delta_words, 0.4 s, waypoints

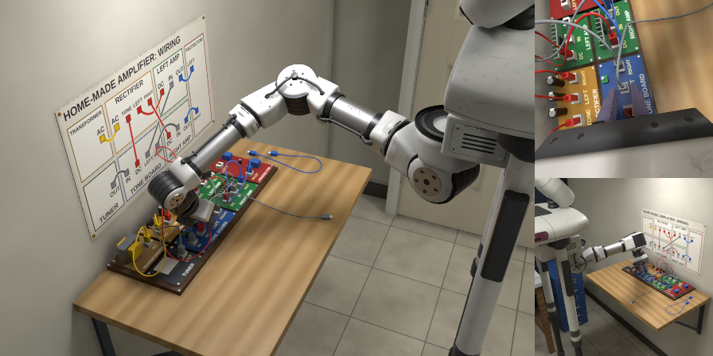R -178 911 1075, 25 81 53, 90 0 -43, 24. Base. Camera 959, -2 59 81, 100 3 0

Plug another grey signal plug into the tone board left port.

R up 4 near 1 tipaway 0 open 1 B500500500
